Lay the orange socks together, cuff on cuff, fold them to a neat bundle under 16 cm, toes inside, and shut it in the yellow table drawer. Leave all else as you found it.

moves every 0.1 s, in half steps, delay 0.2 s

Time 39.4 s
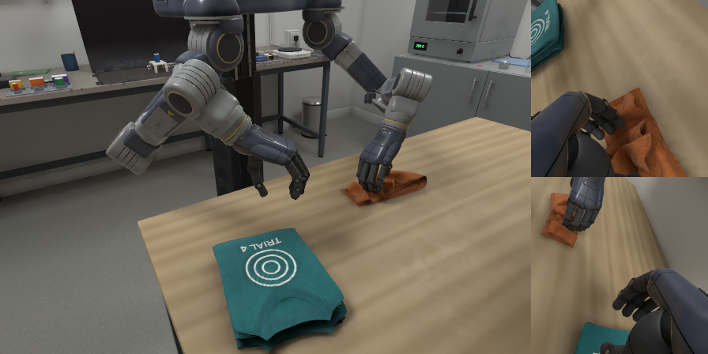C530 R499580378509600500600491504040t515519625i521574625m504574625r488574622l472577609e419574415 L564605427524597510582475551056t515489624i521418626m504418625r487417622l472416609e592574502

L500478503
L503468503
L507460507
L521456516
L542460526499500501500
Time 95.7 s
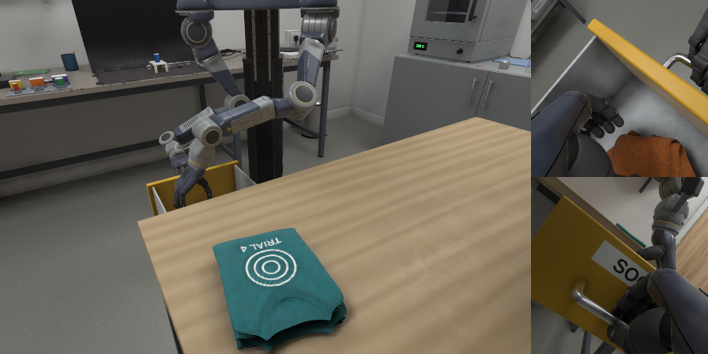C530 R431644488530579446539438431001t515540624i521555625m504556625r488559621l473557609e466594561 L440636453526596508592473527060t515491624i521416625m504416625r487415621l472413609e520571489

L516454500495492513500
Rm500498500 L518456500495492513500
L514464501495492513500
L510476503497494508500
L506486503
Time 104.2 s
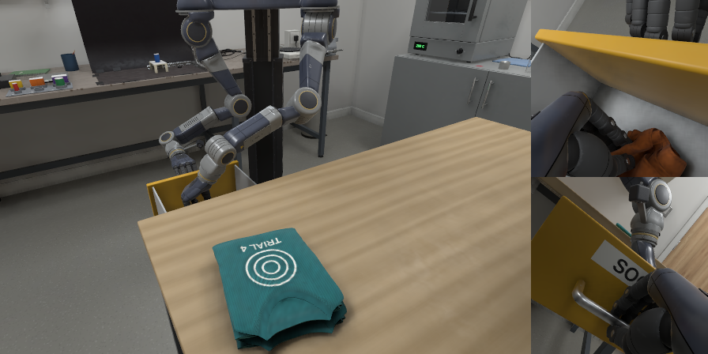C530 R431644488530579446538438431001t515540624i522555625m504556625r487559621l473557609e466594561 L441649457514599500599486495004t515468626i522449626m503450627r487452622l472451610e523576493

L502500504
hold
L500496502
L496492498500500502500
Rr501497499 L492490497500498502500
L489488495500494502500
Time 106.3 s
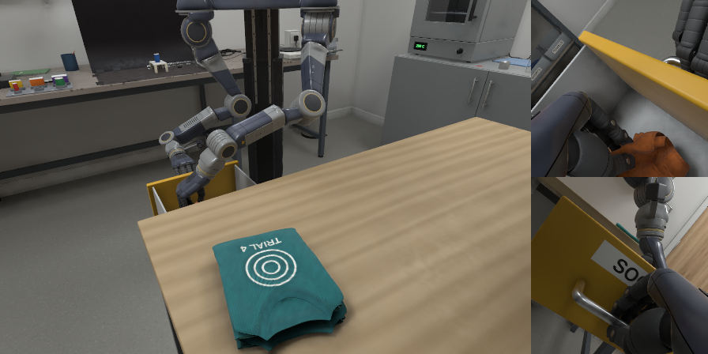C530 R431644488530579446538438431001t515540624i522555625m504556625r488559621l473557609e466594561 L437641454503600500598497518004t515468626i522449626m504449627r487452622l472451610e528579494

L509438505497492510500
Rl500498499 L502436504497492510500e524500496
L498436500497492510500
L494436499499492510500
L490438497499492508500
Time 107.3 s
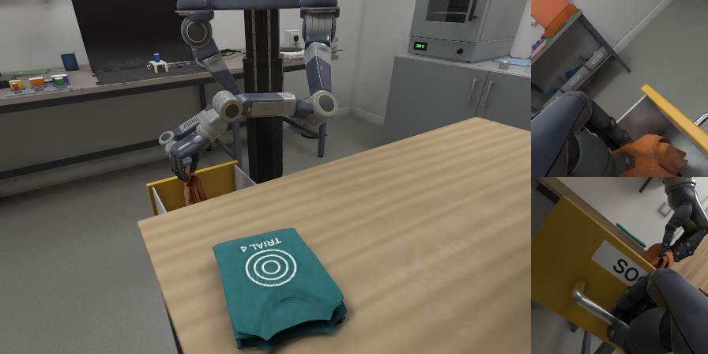C530 R431644488530579446538438431001t515540624i522555625m504556625r488559621l473557608e466594561 L433612453488599496594512532004t514468626i522449626m504449627r487452622l472451610e535579493

L498488500
hold
hold
hold
hold
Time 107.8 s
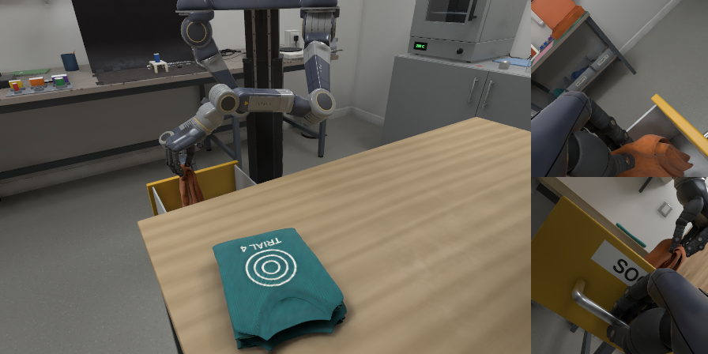C530 R431644488530579446538438431001t515540624i522555625m504556625r488559621l473557609e466594561 L431608452487599495593514533004t514468626i522449626m504449627r487452622l472451610e533577491

hold
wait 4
Rt505518493l500499500
L504498504
L509500507
Rl500498499 L517502510
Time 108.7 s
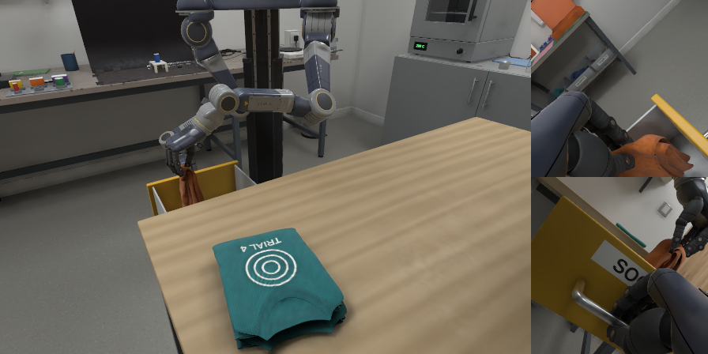C530 R431644488530579446538438431001t515540624i522555625m504556625r488559621l473557609e466594561 L431608452487599495593514533004t514468626i522449626m504449627r487452622l472451610e533577491

L528504517
L538506523
L547510526
L549510526500502500500e541522526
L546512516
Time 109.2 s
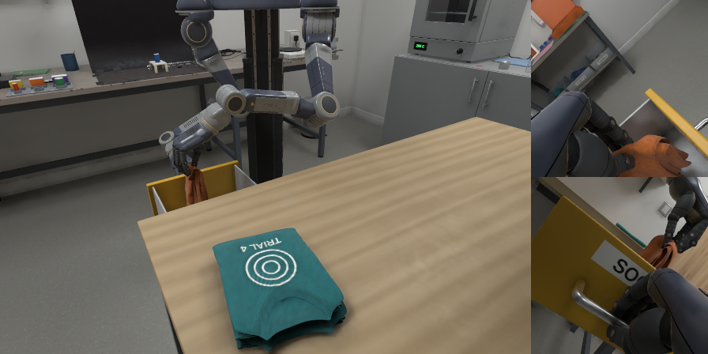C530 R431644488530579446538438431001t515540624i522555625m504556625r488559621l472557608e466594561 L438609455487599495593514533004t514468626i522449626m504449627r487452622l472451610e540582496

Rl501499500 L543514504502500498500
L539518492502500496500
L537520485501500494500
L535522485503500494500
L535524489503500494500
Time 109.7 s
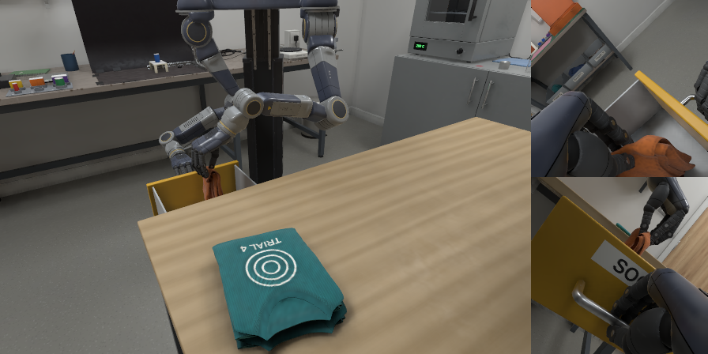C530 R431644488530579446538438431001t515540624i522555625m504556625r488559621l473557609e466594561 L449614456489599496594512533004t514468626i522449626m504449627r487452622l472451610e547585501

L536528497503500492500
L537532505503500492500
L535532509501500492500
L531528509501500492500
L525520508
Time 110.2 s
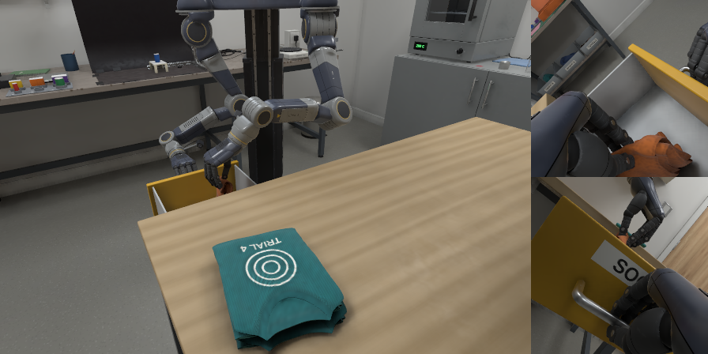C530 R431644488530579446538438431001t515540624i522555625m504556625r488559621l473557609e466594561 L459622455496600499594504533004t514468626i522449626m504449627r487452622l472451610e550587504

L516512504502500496500
L508504503
hold
hold
hold
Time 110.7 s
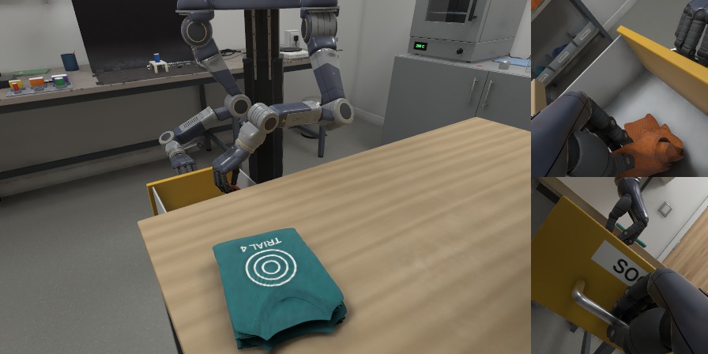C530 R431644488530579446538438431001t515540624i522555625m504556625r488559621l473557609e466594561 L463626456500600500594500533004t514468626i522449626m504449627r487452622l472451610e551588506

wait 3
L494500501
L482502498502502498500
L465506493501504494500
L453510490501506490500
L447514491503506490500
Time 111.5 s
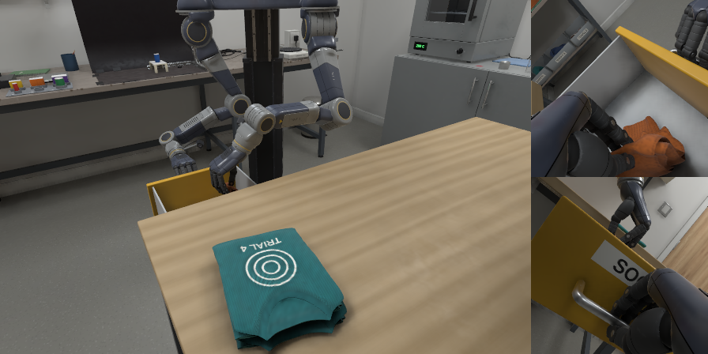C530 R431644488530579446538438431001t515540624i522555625m504556625r488559621l473557609e466594561 L459627455502600501595497531004t514468626i522449626m504449627r487452622l472451610e548586502

L445518493503506490500e444462455
L449526493503508490500
L453530494501508490500
L459532496501508494500
Rl500499500 L468534497500506496500
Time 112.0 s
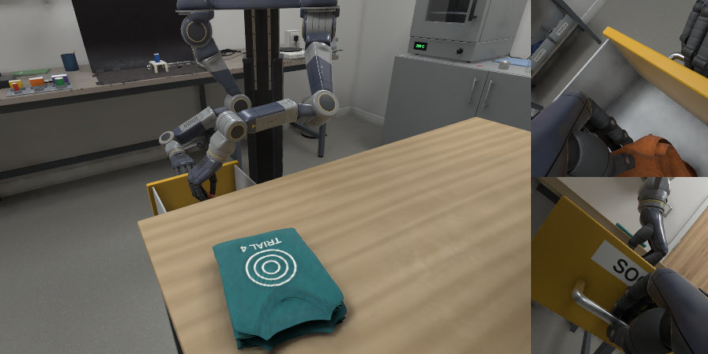C530 R431644488530579446538438431001t515540624i522555625m504556625r488559621l473557609e466594561 L445634452514599504596486525004t515468626i522449626m504449627r487452622l472451610e532577491

L478534498500504496500
L486532499
Rl500498499 L494522501
L498514502
L500506502
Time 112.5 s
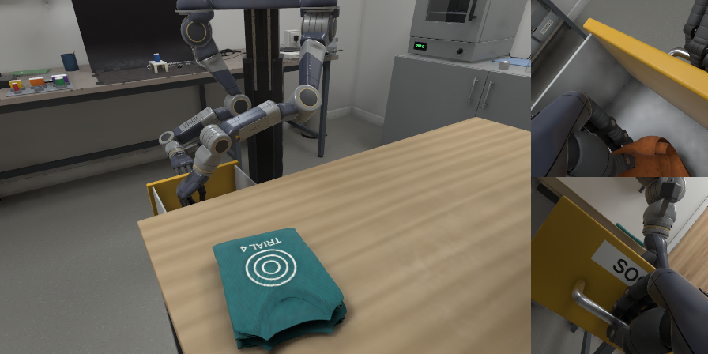C530 R431644488530579446538438431001t515540624i522555625m504556625r488559621l473557609e466594561 L439642451517598504596482521004t515468626i522449626m504449627r487452622l472451610e522574491

hold
Rl501499500
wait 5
L504498504
L506496503
L509494505
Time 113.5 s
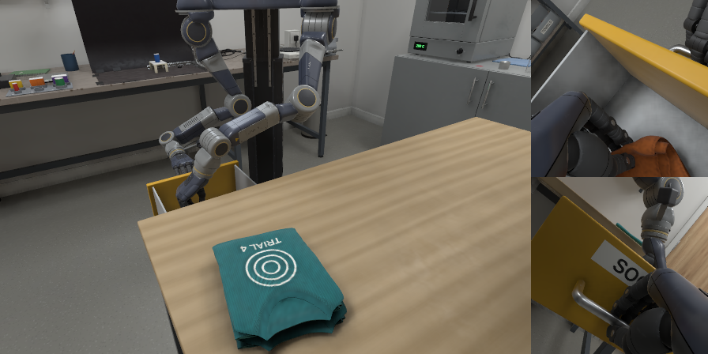C530 R431644488530579446538438431001t515540624i522555625m504556625r488559621l473557609e466594561 L439644451517599504596483521004t515468626i522449626m504449627r487452622l472451610e522574492

Rt506518493 L511494507
L513494507
Rl500499500 L513494505
Rt505518493 L509496505
L506496503
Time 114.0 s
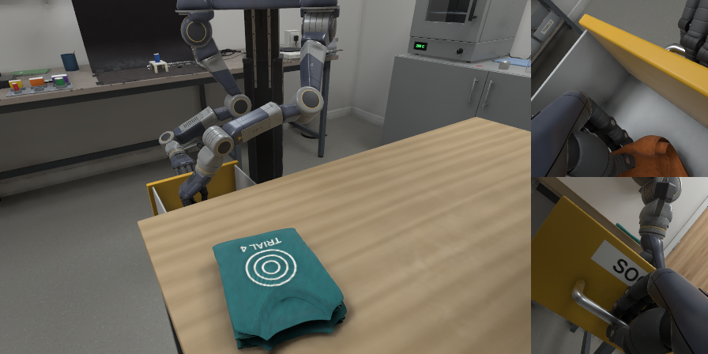C530 R431644488530579446538438431001t516540624i522555625m504556625r488559621l473557609e466594561 L441643452517599504596483521004t515468626i522449626m504449627r487452622l472451610e524575492

hold
Rl500498499
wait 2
Lt502478493i498508497m500505497r500498500l499497500
Lt501495497i499492501m499491499r500489501l497487502
Rl501499500 Lt500514499i500475501m500477500r498470502l498474501
Lt500521499i500472501m500475500r500472500l500472500
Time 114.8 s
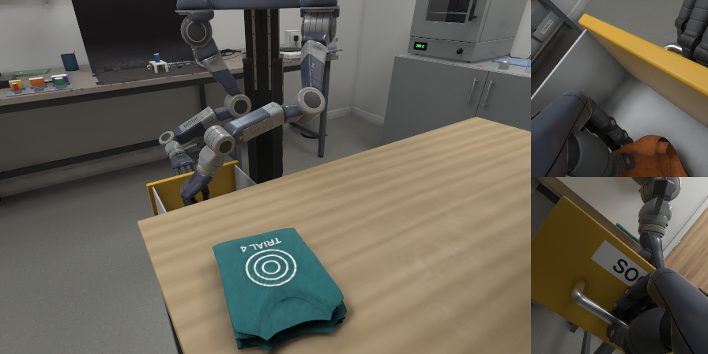C530 R431644488530579446538438431001t516540624i522555625m504556625r488559621l473557608e466594561 L442643452517599504596483521004t515468626i522449626m504449627r487452622l472451610e525576492

Lt500523499i499476498m501482498r501482499
Lt500512499m500488498r502492498l501489499
Lt500504500r501495498l502494499
Lm500496500r500496499
Lt500499500
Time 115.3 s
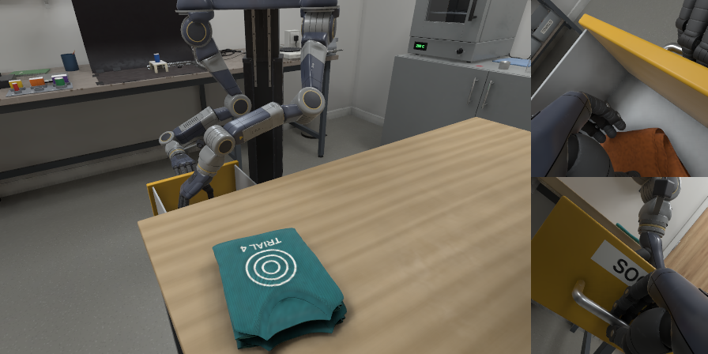C530 R431644488530579446538438431001t516540624i522555625m504556625r488559621l473557609e466594561 L442643452517599504596483521053t515488624i521419626m504422625r487422623l471419610e525576492

hold
Rl500499500 L502496504
hold
hold
L502496502
Rl500498499
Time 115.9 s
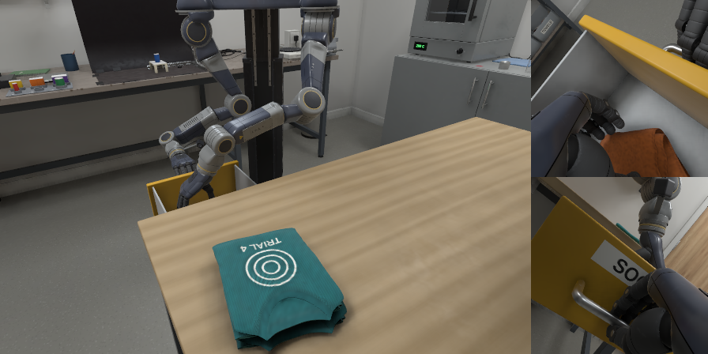C530 R431644488530579446538438431001t516540624i522555625m504556625r488559621l473557609e466594561 L442642453517599504596483521055t515488624i521418626m504418625r487418622l472416610e525576492

L502494502
L502494502
L502494502
Rl501499500 L502488502
L502480502
L502472500
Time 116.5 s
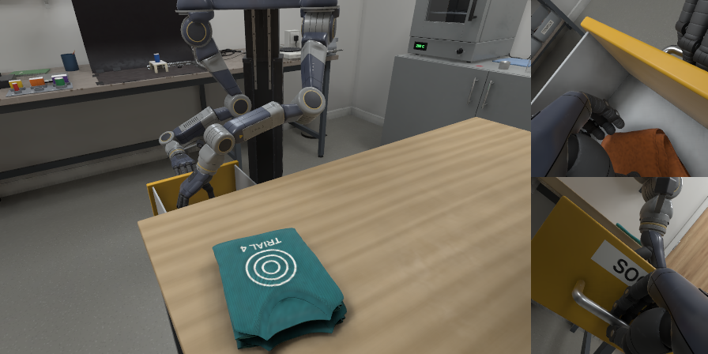C530 R431644488530579446539438431001t516540624i522555625m504556625r488559621l473557608e466594561 L442641452517599504596483521055t515488624i521418626m504418625r487418622l472416610e526576492

L502464500
L506454501498496504500
L510440501499492506500e529498491
Rr500496498 L516428502497488508500e537500492
Rl500499500 L520418502495484513500e542504498
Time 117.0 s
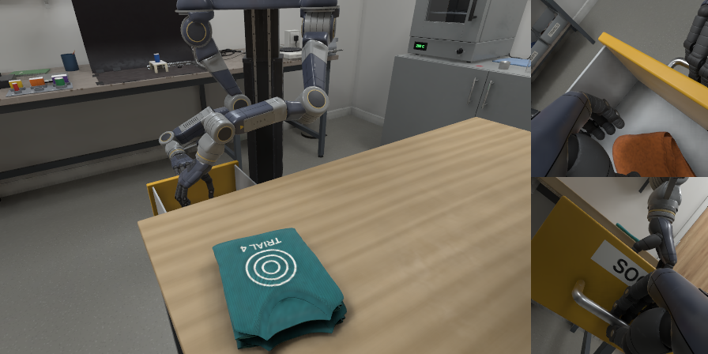C530 R431644488530579446538438431001t516540624i522555625m504556625r488559621l473557609e466594561 L442630452514599503596485524055t515488624i521418626m504418625r487418622l472416610e530575490

L522416504495482514500
Rr500497499 L524418502497482514500
L520430502497486510500
Rl500498499 L512450503499490506500
L506472501498494504500
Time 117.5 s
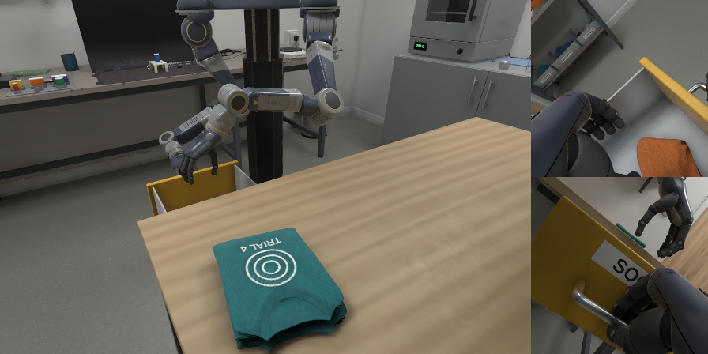C530 R431644488530579446538438431001t516540624i522555625m504556625r487559621l473557609e466594561 L447609452502600500592498539055t515488624i521418626m504418625r487418622l472416610e540577491

L504488502
Rr501496498
hold
Rl501499500
R508494497r500497499 L508492501
R513494487 L518482502
R523494470i499496499l500499500 L534466503
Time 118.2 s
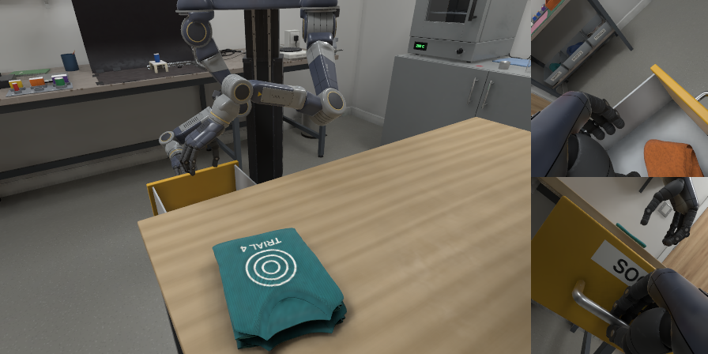C530 R431644488530579446539438431001t516540624i522555625m504556625r488559621l473557608e466594561 L448605452500600500591500541055t515488624i521418626m504418625r487418622l472416610e541577491

R534494451 L553448503
R541494440 L572442501500496502500e546496500
R544494434 L585448504498492502500
R546494429t504519493i500495498 L593462509498488502500
R546494429 L602474513498484504500
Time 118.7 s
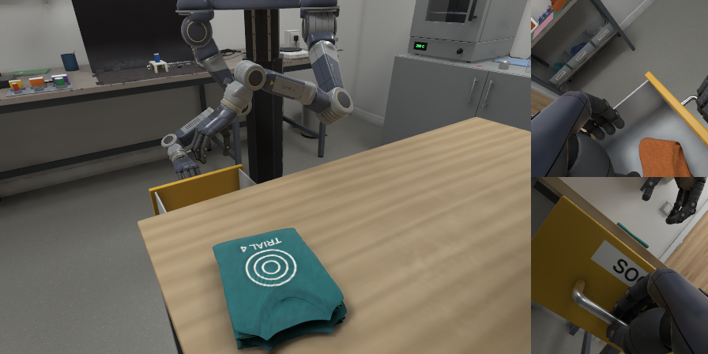C530 R437644477530579446539438431001t516540624i521555625m504556625r487558621l473557609e465595563 L461594452499600499590501543055t515488624i521418626m504418625r487418622l472416610e551577492

R546494431 L606482512497482506500
R546494429t504519492i500496498 L606484512496480504500
R546494429e459512494 L604484514498480504500e544526562
R546492431 L600486513498480504500
R542492436 L581490510498484504500
